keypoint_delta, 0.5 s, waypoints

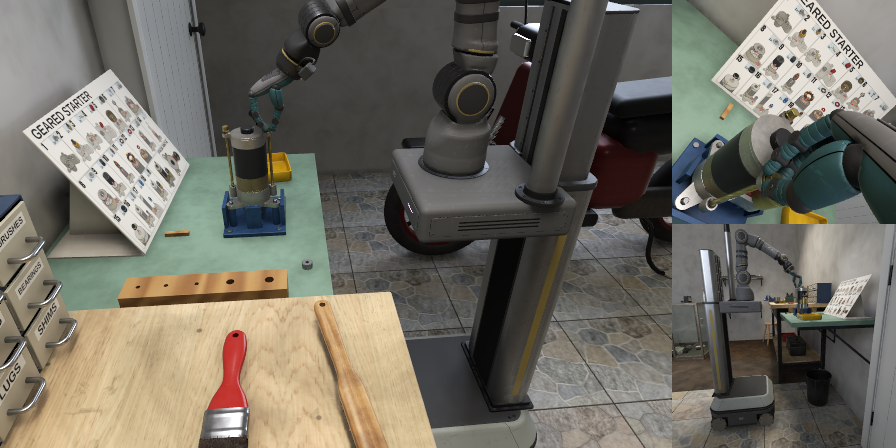R -135 335 907, 1 100 0, -99 1 13, 2, tips 13 31 104, 20 45 105, 5 47 105. Base. Camera 1379, 0 53 85, 100 0 0

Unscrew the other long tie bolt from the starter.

R499501501492500513507500487t500515494i499495498m500493497 B500500500
